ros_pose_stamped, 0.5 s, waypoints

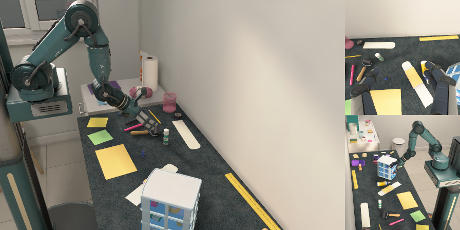R 423 -168 279, 73 5 -68, 4 -100 -3, 87, tips 0 -52 123, 10 50 123, -10 50 123. Camera 154 -1012 834, 34 78 -52, 93 -37 4
pose: {position: {x: 0.4233, y: -0.1683, z: 0.2789}, orientation: {x: -0.917, y: -0.013, z: -0.398, w: 0.021}}
gripper: {position: 0.0872}
thumb: {thumb_x: 0.0000, thumb_y: -0.0520, thumb_z: 0.1226}
index: {index_x: 0.0097, index_y: 0.0496, index_z: 0.1232}
middle: {middle_x: -0.0097, middle_y: 0.0496, middle_z: 0.1232}

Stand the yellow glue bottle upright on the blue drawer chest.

pose: {position: {x: 0.4217, y: -0.2513, z: 0.1447}, orientation: {x: -0.934, y: -0.039, z: -0.348, w: -0.068}}
gripper: {position: 0.0746}
thumb: {thumb_x: 0.0000, thumb_y: -0.0459, thumb_z: 0.1226}
index: {index_x: 0.0097, index_y: 0.0424, index_z: 0.1232}
middle: {middle_x: -0.0097, middle_y: 0.0424, middle_z: 0.1232}
